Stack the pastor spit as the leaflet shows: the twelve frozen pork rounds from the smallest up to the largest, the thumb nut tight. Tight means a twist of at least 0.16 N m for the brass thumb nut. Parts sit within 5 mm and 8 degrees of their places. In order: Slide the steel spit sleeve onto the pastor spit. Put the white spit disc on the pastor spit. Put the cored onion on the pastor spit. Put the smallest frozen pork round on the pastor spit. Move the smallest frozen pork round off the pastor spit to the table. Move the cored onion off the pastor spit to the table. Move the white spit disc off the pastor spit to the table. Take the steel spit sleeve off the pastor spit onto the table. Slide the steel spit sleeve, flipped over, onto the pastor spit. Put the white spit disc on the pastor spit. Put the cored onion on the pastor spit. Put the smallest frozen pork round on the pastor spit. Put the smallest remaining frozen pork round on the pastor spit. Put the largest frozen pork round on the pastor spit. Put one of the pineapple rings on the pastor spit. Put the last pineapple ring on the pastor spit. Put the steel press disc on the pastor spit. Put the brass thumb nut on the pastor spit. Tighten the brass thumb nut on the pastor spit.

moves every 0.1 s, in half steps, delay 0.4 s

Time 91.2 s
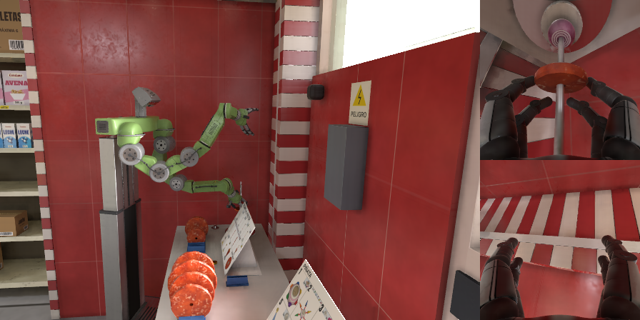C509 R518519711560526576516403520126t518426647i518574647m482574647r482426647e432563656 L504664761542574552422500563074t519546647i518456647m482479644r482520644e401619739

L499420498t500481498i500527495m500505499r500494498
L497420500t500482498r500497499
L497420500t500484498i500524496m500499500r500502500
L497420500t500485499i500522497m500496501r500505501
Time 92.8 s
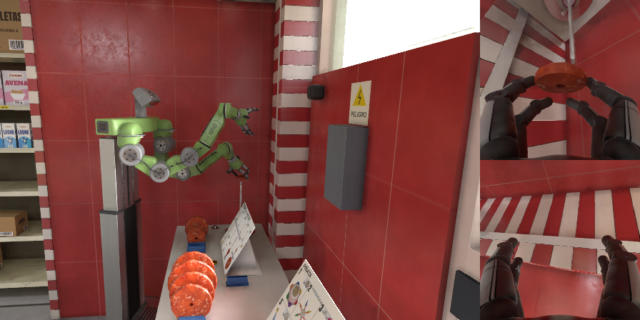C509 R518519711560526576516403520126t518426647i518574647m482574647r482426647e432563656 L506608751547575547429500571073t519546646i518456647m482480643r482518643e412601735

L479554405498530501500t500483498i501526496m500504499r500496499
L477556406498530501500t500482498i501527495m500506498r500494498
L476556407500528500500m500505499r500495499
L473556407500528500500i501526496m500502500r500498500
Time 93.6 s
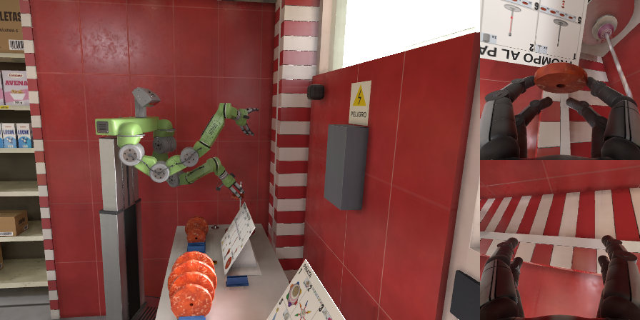C509 R518519711560526576516403520126t518426647i518574647m482574647r482426647e432563656 L500630708562575522467499595073t519546646i518456646m482481643r482518643e400611730

L469560411500528500500t500485499i501522497m500500501r500500501
L467558412500528500500t500482498i501527496m500505499r500495499
L465560414499528498500i501528495m500507498r500493498
L464562415497528500500i501527496r500495499
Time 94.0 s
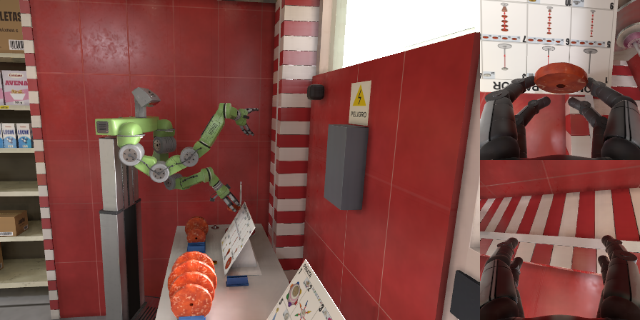C509 R518519711560526576516403520126t518426647i518574647m482574647r482426647e432563656 L494642688565575509487500599074t518546646i518456647m482476644r482523644e395615729

L464560415497528500500t500483498i500525496m500499500r500500501
L462560416500528500500t500485499i500522497m500496501r500504501
L462562419500528500500t500487500i500520498m500494502r500506502
L461564420499528498500t500488499i500518498m500494501r500506501
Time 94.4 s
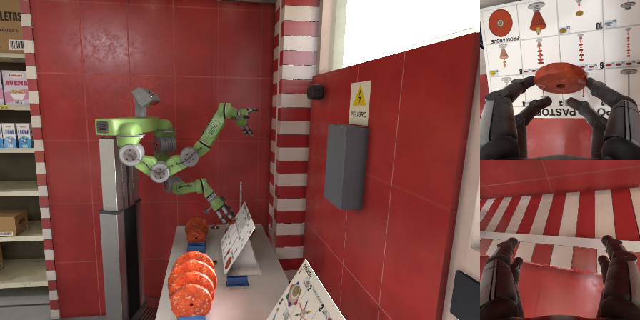C509 R518519711560526576516403520126t518426647i518574647m482574647r482426647e432563656 L488654671566575498505499600073t518546646i518456647m482479644r482520643e393619727

L458564420497528500500i500520498m500497501r500503501
L456564421497528500500t501483498i500525496m500504499r500496498
L453566424497530500500t501482498i500527495m500507498r500493498
L452566428497530500500t500481498i500528495
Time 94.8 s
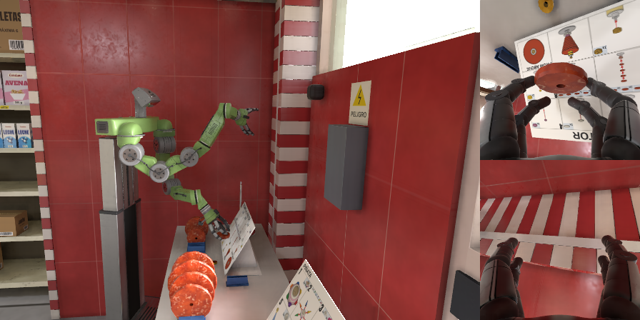C509 R518519711560526576516403520126t518426647i518574647m482574647r482426647e432563656 L480669651564575483527499596074t518546647i518456647m482476645r482522645e393622723

L451564434498528501500t500482499i500526496m500502500r500498500
L454556447498524501500t500484499i500524497m500498501r500502501
L458546460497520500500t500486499i500521497m500495501r500505501
L466530476497514500500t500487499i500520498m500494501r500506501
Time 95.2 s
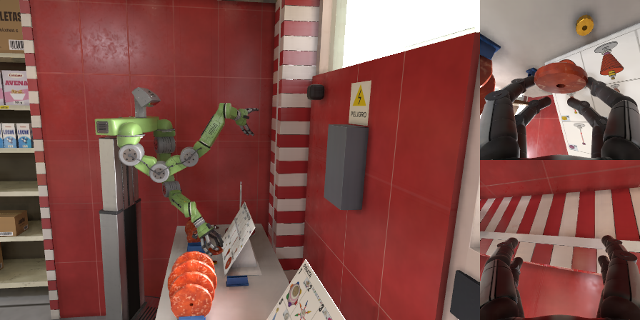C509 R518519711560526576516403520126t518426647i518574647m482574647r482426647e432563656 L470684633559574469546499589073t519546646i518456646m482479643r482519643e393625718

L480516489500510500500i500519498r500505501
L492506497t500485499i500522497m500501500r500499500
L497502500t500482499i500527496m500506499r500495499
Lt500482498i500528495r500493498
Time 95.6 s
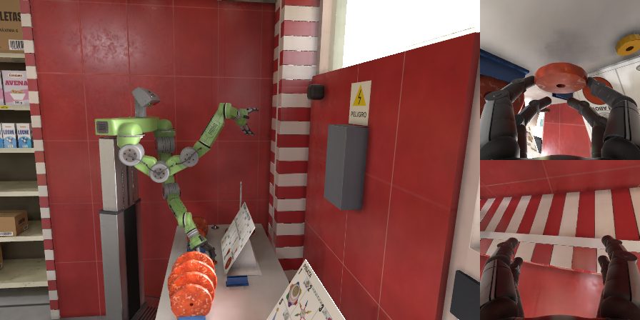C509 R518519711560526576516403520126t518426647i518574647m482574647r482426647e432563656 L461695622554574460560500580074t519546647i518456646m482477644r482521644e394626714

L498498501i500527496r500496499
Lt500483498i500525496m500501500r500499500
Lt500485499i500523497m500497501r500503501
L500498503t500487499i500521497m500495501r500506501
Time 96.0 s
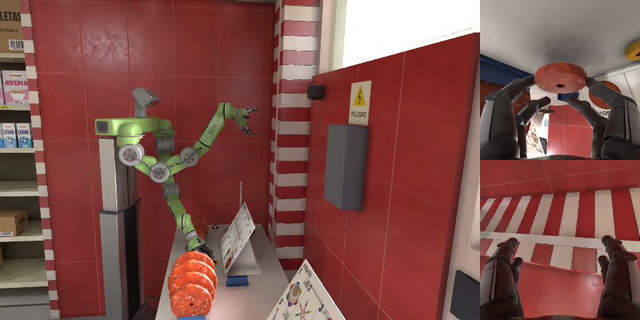C509 R518519711560526576516403520126t518426647i518574647m482574647r482426647e432563656 L459697621552574458562500578074t519546647i518456647m482477644r482522644e393627713

Lt500488499i500519498m500494501r500507501
Lm500495501r500505501
Lt500485499i500523497m500501500r500499500
Lt500482498i500527495m500506498r500494498
Lm500507498r500493498
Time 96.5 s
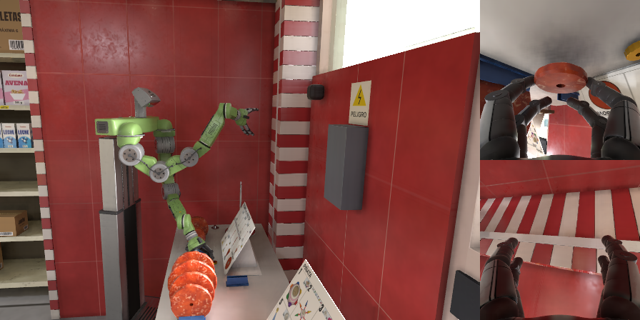C509 R518519711560526576516403520126t518426647i518574647m482574647r482426647e432563656 L459697621552574458562500578074t519546647i518456647m482478644r482521644e393627713

L498504501t500481498
L498512501t500482498i501526496m500501500r500499500
L498520501t499484499i501524497m500498501r500502501
L498528501t499485499i501522497m500496501r500504501
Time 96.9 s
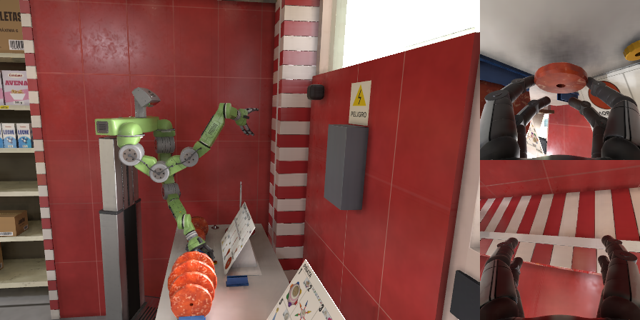C509 R518519711560526576516403520126t518426647i518574647m482574647r482426647e432563656 L460697621552574458562500578074t519546647i518456647m482477644r482522644e393627713

L498530501t500486499i501521497m500495501r500505501
L497522500i501520498r500504501
L497514500t500485499i501522498m500499501r500501501
L498508501t500483498i501526496m500504499r500496499
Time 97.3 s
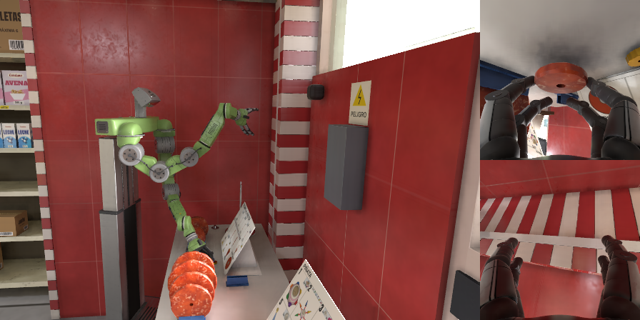C509 R518519711560526576516403520126t518426647i518574647m482574647r482426647e432563656 L460700622552574458562500578074t518546647i518456646m482480644r482519643e394627712

L498502501t500482498i501528495m500505498r500494498
Li501527495
L498502501t500491500i500514499m500500501r500500501
Lt499500500i500500501m500497501r500504501
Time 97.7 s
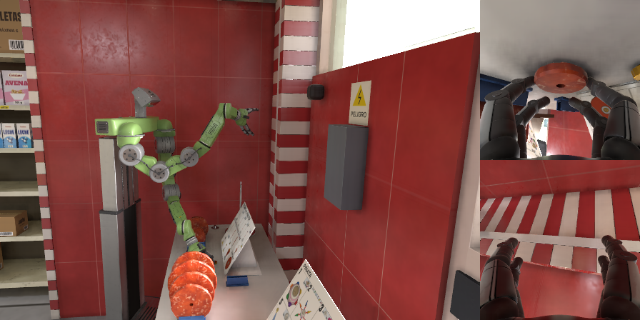C509 R518519711560526576516403520126t518426647i518574647m482574647r482426647e432563656 L460705621552574458562500578074t518546647i518456647m482476645r482523644e394628711

Lt500501500i500499500m500496501r500505501
Lt500501500i500498500m500496501r500504501
Lt500501500i500497500m500496501r500504501
Lt500502500i500496500m500496500r500504500
Lt500508500i500490500m500486501r500515501
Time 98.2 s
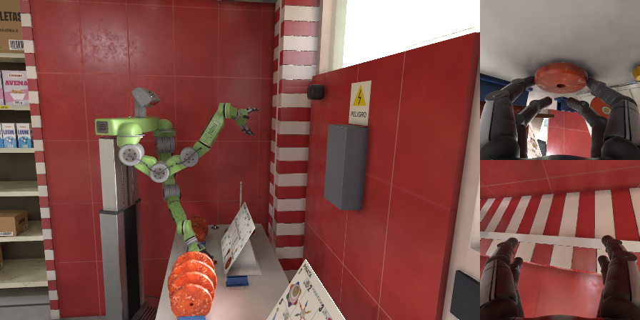C509 R518519711560526576516403520126t518426647i518574647m482574647r482426647e432563656 L460705621552574458562500578075t518547647i518456647m482479644r482520644e395628711

Lt500512500i500483500m500475502r500525502
Lt500508500i500482500m500476502r500525502
Lt500501500i500486499
Lt500497500m500493500
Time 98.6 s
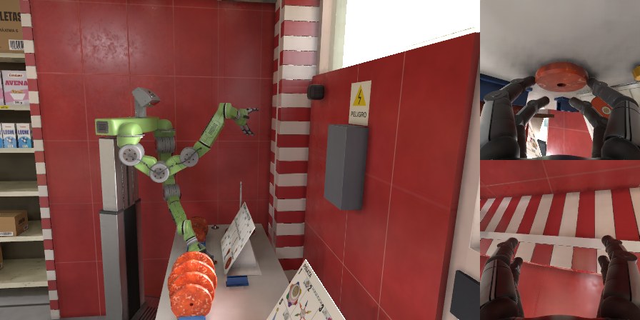C509 R518519711560526576516403520126t518426647i518574647m482574647r482426647e432563656 L460705621552574458562501578079t518549647i518455646m482474645r482525645e395628711

Lt500496500
Lt500496500i500500499
Lt500496500r500501500
Li500509501
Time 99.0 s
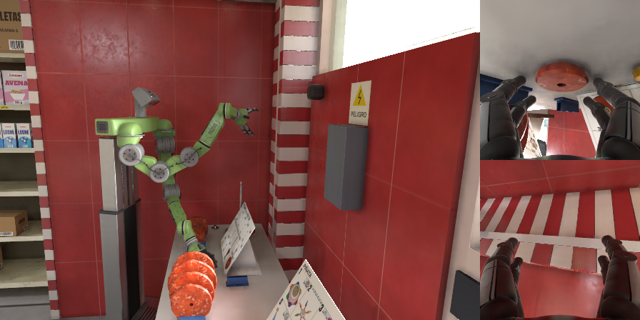C509 R518519711560526576516403520126t518426647i518574647m482574647r482426647e432563656 L460705621552574458562500578106t518559647i518437647m482449647r482551647e395628711

Li500508501
L498500501i500508501
Li500507501
Lm500504500r500496500
L497494503t500493501i500514502m500512500r500487500
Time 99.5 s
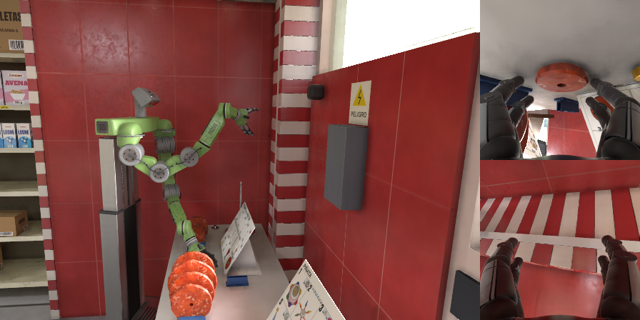C509 R518519711560526576516403520126t518426647i518574647m482574647r482426647e432563656 L460705621552574458562500578101t518554646i518438646m482447647r482553647e395628710

L494484505t500486500i500522501m500521499r500479499
L492468515500498500500t500502500i500501500m500495500r500505500e487506525
L491452529500492500500i500493499e482508537
L495446552503484503500t500503500i500502499m500505499r500495500e480506544
L504448575507474505500t500493500i500515499m500522498r500478498
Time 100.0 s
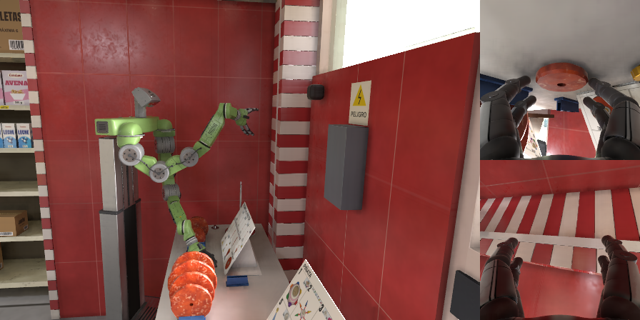C509 R518519711560526576516403520126t518426647i518574647m482574647r482426647e432563656 L459705622552574458562500578084t518550647i518449647m482454647r482545647e394628711

L510454592505468506500t500495500i500501500m500499500r500501500
L512458600505464509500t500493500i500501500m500494500r500505500
L512460603505464509500t500492500i500503500m500496500r500504500
L513462605505464509500t500499500i500509500m500510499r500490499
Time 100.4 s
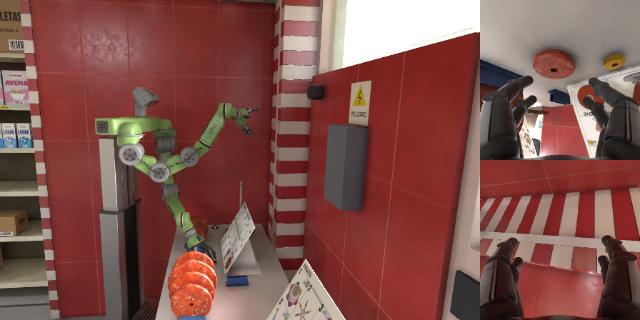C509 R518518711560526576516403520126t518426647i518574647m482574647r482426647e432563656 L458695630554576463556500583083t518552647i518452647m482457647r482543647e391629718

L513466605505462512500t500495499i500516498m500519497r500482497
L513468605505462512500t500499500i500501500m500501500r500499500
L513472607505462512500t500497500m500494501r500506501
L513476610503460513500m500491501
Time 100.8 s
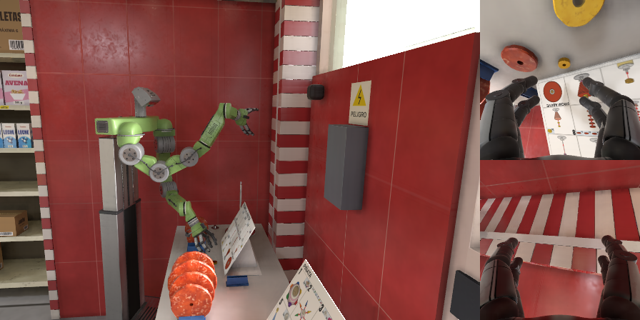C509 R518519711560526576516403520126t518426647i518574647m482574647r482426647e432563656 L460688649556580477537500593070t518543647i518457647m482458647r482542647e386628729

L512476609503460513500r500504500
L512478609503462513500
L512480609505462512500
L513482610503462510500
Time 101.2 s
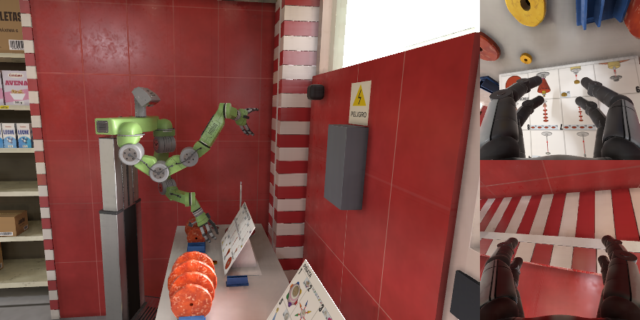C509 R518519711560526576516403520126t518426647i518574647m482574647r482426647e432563656 L463681675552586496508500600061t518540647i518463647m482464647r482536647e383626737

L513482610503464510500
L513482610505464509500
L517482609505464506500
L521486611505464503500
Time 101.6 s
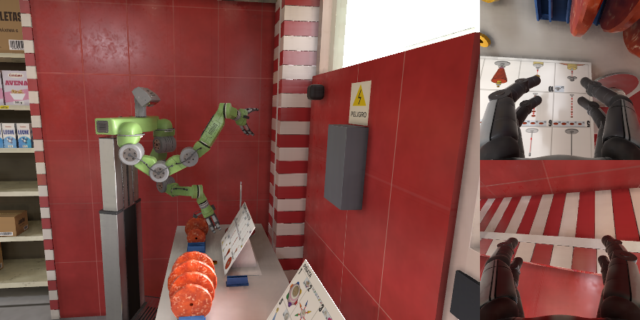C509 R518519711560526576516403520126t518426647i518574647m482574647r482426647e432563656 L466676699543590510481499598062t518539647i518461647m482461647r482539647e380623741

L531490607506466500500
L545496601505468496500
L558508590503470492500
L571524574504474486500
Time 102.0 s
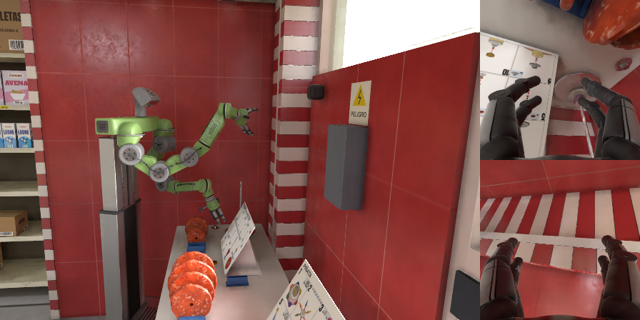C509 R518519711560526576516403520126t518426647i518574647m482574647r482426647e432563656 L469673722533592521457495590062t518539647i518461647m482461647r482539647e379621742

L572532554505480485500
L564534535504488486500
L550528518502492487500
L531520508
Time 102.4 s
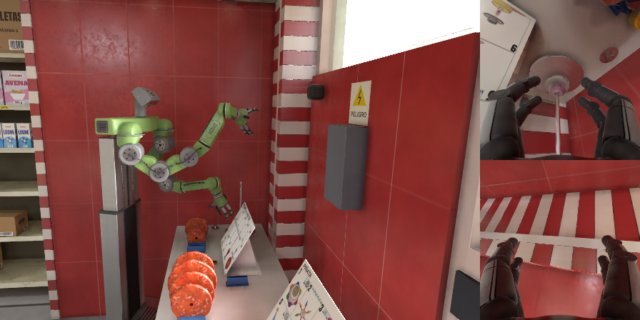C509 R518519711560526576516403520126t518426647i518574647m482574647r482426647e432563656 L479674743530591530438495578062t518539647i518461647m482461647r482539647e384622741

L514510501500498494500
hold
hold
hold
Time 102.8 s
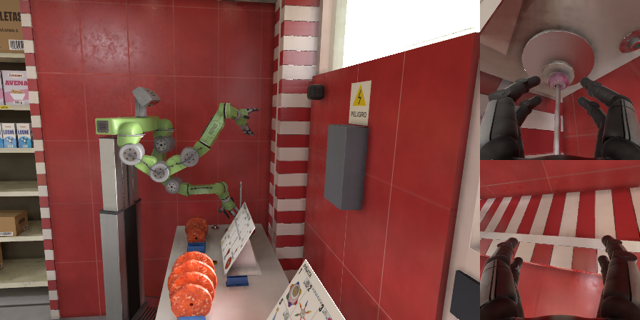C509 R518519711560526576516403520126t518426647i518574647m482574647r482426647e432563656 L492681750534587534431499572062t518539647i518461647m482461647r482539647e393624740

hold
hold
hold
hold
